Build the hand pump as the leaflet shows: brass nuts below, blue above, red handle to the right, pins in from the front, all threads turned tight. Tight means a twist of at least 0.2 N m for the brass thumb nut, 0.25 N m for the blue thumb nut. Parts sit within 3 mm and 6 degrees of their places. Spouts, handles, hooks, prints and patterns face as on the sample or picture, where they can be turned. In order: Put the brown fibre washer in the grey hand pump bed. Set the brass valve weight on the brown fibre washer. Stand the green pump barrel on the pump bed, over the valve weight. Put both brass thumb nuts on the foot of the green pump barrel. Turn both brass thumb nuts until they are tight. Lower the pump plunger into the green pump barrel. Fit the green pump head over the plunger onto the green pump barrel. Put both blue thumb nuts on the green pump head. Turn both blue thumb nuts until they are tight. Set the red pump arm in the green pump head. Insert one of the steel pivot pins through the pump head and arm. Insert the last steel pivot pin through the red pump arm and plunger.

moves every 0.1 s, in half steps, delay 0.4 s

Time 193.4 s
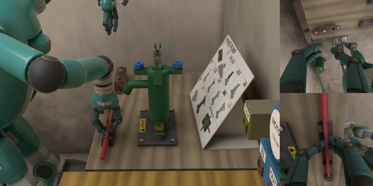C526 R463681552500600500400500504001t500490644i512509646m488509646e436599486 L461626662500600500474500403022t500520645i512481647m488481647e423568727

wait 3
R500490500
R500482500
R503468500
R504452502
R508430501
R512414498
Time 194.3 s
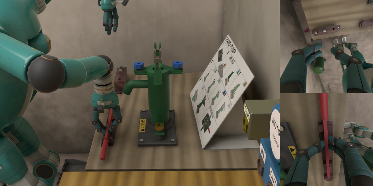C526 R463680552500600500400500504001t500490644i512509646m488509646e436598486 L461626662500600500474500403022t500520645i512481647m488481647e423568727

R513406500
R513402500
R514400499e497448503
R517402499e498448507
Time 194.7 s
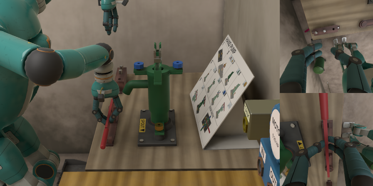C526 R464668552500600500400500504001t500490644i512509646m488509646e436593485 L461626662500600500474500403022t500520645i512481647m488481647e423568727

R517402499
R516400500
R514404499
R517402499
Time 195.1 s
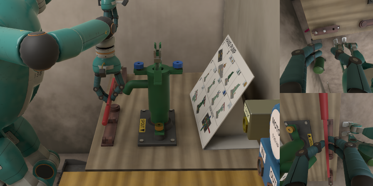C526 R467647552500600500400500504001t500490644i512509646m488509646e435582485 L461626662500600500474500403022t500520645i512481647m488481647e423568727

R520406499
R527414499e508466519
R542432497e513470526
R559452496
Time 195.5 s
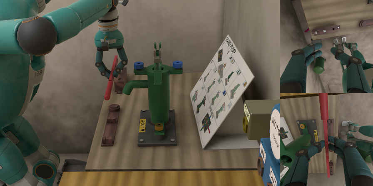C526 R471625551500600500400500504001t500490644i512509646m488509646e434573486 L461626662500600500474500403022t500520645i512481647m488481647e423568727

R576472495
R586490495
R580496494
R566498496
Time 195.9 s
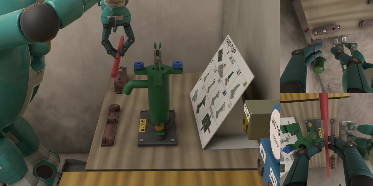C526 R479608551500600500400500504001t500490644i512509646m488509646e436567490 L461625662500600500474500403022t500520645i512481647m488481647e424568727

R544498498
R526498497
R512498498
Rt500529482i500475485
